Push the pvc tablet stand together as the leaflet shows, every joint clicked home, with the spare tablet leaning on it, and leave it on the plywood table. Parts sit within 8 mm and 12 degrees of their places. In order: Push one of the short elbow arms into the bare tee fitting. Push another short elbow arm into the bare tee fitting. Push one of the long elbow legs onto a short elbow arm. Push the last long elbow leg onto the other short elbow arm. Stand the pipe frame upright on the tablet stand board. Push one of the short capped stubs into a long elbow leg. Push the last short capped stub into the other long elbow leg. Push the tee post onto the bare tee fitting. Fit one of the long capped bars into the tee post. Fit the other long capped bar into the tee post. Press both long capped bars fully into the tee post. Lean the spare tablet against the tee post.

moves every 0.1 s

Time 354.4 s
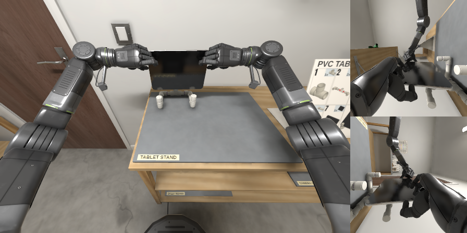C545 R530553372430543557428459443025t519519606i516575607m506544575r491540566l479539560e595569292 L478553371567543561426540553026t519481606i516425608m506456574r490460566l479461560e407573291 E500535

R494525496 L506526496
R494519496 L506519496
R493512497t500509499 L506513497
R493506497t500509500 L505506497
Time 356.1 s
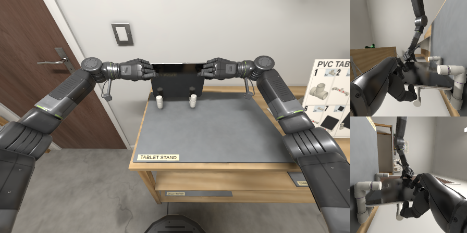C545 R530563372430543557428459444025t518519606i516575607m506544575r491540566l479539560e596575290 L478563371567543561426540554025t518481606i516425608m506456574r490460566l479461560e399567288 E500535

hold
Le504496504
hold
R494497498
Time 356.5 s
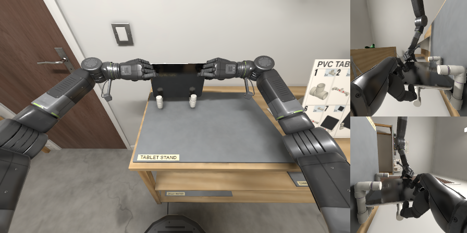C545 R530563372430543557428459444025t518519606i516575607m506544575r491540566l479539560e596575290 L478563371567543561426540554025t518481606i516425608m506456574r490460566l479461560e399565287 E500535

hold
R494497497
R493498496t500508499 L506497496
R493498494 L505497494e503505502
R492499492 L504498491e502508500
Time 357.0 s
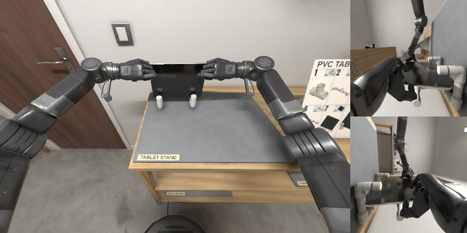C545 R530563371430543557428459443026t518519606i516575607m506544575r491540566l479539560e596576290 L478563370567543561426540554025t518481606i516425608m506456574r490460566l479461560e398566287 E500535

R491499490 L504499490e501509499
R491500490 L504500490t500491499e501508499
R492502491 L504501491e502509500
R493502494 L505502494e503508501
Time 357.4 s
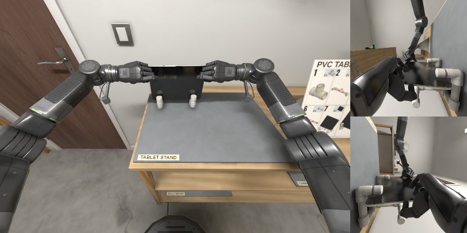C545 R529564369430543557428459444026t518519606i516575607m506544575r491540566l479539560e598578288 L477564367567543561426540553025t518481606i516425608m506456574r490460566l479461560e397569286 E500535

R494502496 L506503496t500491499e506508503
R494503497 L506504497e507509503
R494503498 L506502497e507508504
R494502498 L506501497t500492499e507507504
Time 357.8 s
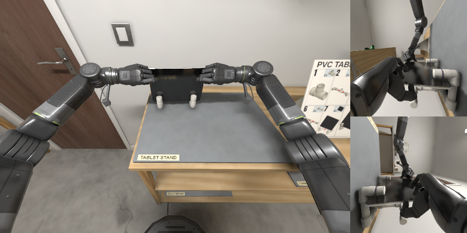C545 R529566368430543557428459443026t518519606i516575607m506544575r491540566l479539560e598579287 L477566367567543561426540554025t518480606i516425608m506456574r490460566l479461560e397572285 E500535

R494500498 L506500498e507506504
R494499500 L506499500
R493499502t500508500 L505498503
R493499506 L505499506
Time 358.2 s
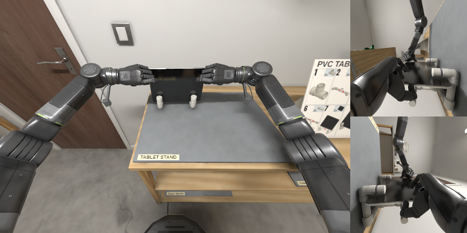C545 R529567369430543557428459443025t518519606i516575607m506544575r491540566l479539560e597579288 L477567368567543561426540554024t518480606i516425608m506456574r490460566l479461560e398574286 E500535

R493500509 L506499509t500493500
R493500510 L506500510
R493500511 L506500511t500493500
R493501511 L506501512
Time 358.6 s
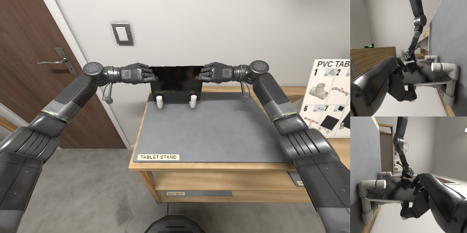C545 R529567374430543557429459443026t518519606i516575607m506544575r491540566l479539560e593577291 L477567372567543561426541554024t517480606i516425608m506456574r490460566l479461560e402573288 E500535

R493502512 L506502512t500494500
R493502512 L506502512
R493503511 L506502511
R494503509 L505502510t501494501
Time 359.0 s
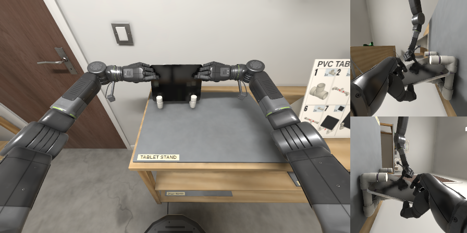C545 R529569378430543557429459443026t518519606i516575607m506544575r491540566l479539560e588574294 L477569377567543560426541554024t517480606i516425608m506456574r490460566l479461560e408572292 E500535

R494502508 L505502508t502494501
R494502508 L505502508
R493501507 L506501507
R494501504 L506500504t501492499
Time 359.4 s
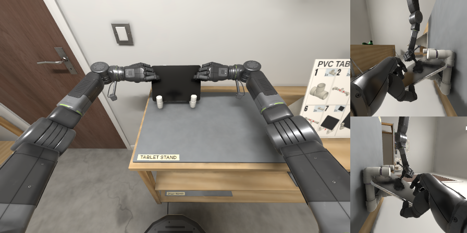C545 R529571383430543557429459443025t518519607i516575607m506544575r491540566l479539560e583570297 L477571382567543560426541554026t518482607i516425608m506456574r490460566l479461560e412571294 E500535

R494499501 L506499502
R494499499
Lt500492499
hold
Rt501506500
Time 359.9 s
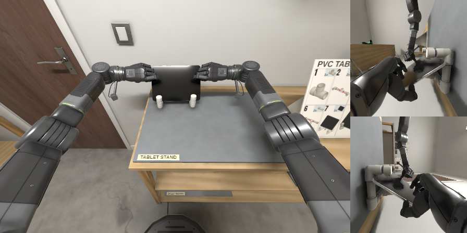C545 R529572384430543557429459443024t518520606i516575607m506544575r491540566l479539560e581569298 L476572383567543561426540554025t519481606i516425608m506456574r490460566l479461560e414570295 E500535

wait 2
R495498498t500506500 L505497497
R496498498 L504497497
R498498497t500505500 L502497498t499493499
R501497497 L500497498
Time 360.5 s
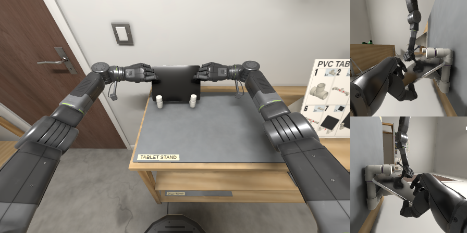C545 R529572384430543557429459443023t519521606i516575607m506544575r491540566l479539560e581569298 L476572383567543560426541554023t519479606i516425608m506456574r490460566l479461560e414570295 E500535

R503497497 L498496497
R505496497 L496496497t499496500
R508496496t499501499 L492496495t499499501
R512495494t498498500 L488495494t498503501
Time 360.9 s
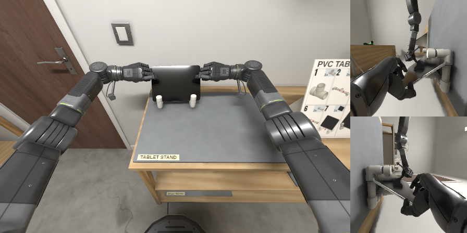C545 R532571384429543557429459443020t518524606i516575607m506544575r491540566l479539560e581568298 L474571382568542560427541554019t518475606i516425608m506456574r490460566l479461560e413570295 E500535

R514492491498502498500t498496500 L486492491497498501500t498506501e484495494
R514488487495504496500t499496500 L486487488494496503500
R514483483491507494500e531501487 L487482483491493506500
R513480481489509493500e532495486 L488479480489492507500
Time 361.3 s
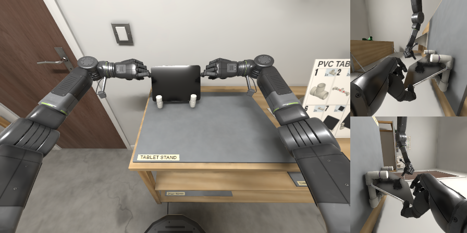C545 R537567379436552557423459451024t517520606i516575607m506544575r491540566l479539560e591570294 L468566377561552560421541545024t516480607i516425608m506456574r490460566l479461560e404568291 E500535

R512478480488509492500e529489487 L489479480488491508500
R512480481488508491500 L489481481487491508500
R510485485490507493500 L491485485490493507500
R507489490493505495500 L494488490493496505500
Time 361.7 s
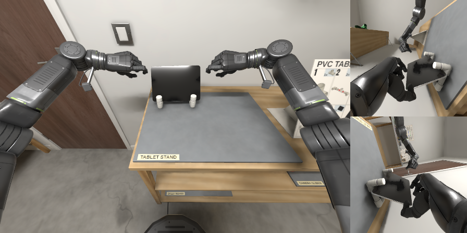C545 R542560373449566555414462466024t517520606i516575607m506544575r491540566l479539560e601565289 L464560371549566557413538530024t516480607i516425608m506456574r490460566l479461560e395560286 E500535

R503494494 L497494494
L499497497498499501500
hold
hold
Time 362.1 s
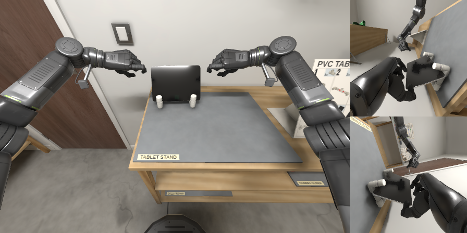C545 R543559372450568554413462468024t517520606i516575607m506544575r491540566l479539560e602564288 L463560370547568556412538528024t516480607i516425608m506456574r490460566l479461560e394558285 E500535

hold
hold
R500499499
hold
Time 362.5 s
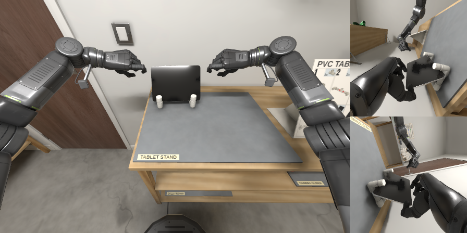C545 R543559372450568554413462468024t517520606i516575607m506544575r491540566l479539560e602564288 L463559370547568556412538528024t516480607i516425608m506456574r490460566l479461560e394558285 E500535

hold
hold
